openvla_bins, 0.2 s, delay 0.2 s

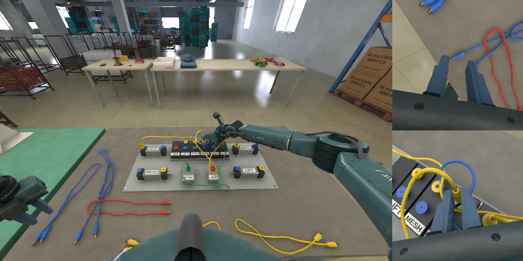R 51 33 721, -53 19 82, 70 -45 56, 11. L -457 247 383, 0 78 63, 62 -49 62, 24. Base. Head -2 39. Camera 585, 0 -78 -63

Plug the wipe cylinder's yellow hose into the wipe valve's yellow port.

123 130 112 127 129 127 0 128 128 128 128 128 128 56 128 128 128 128 128
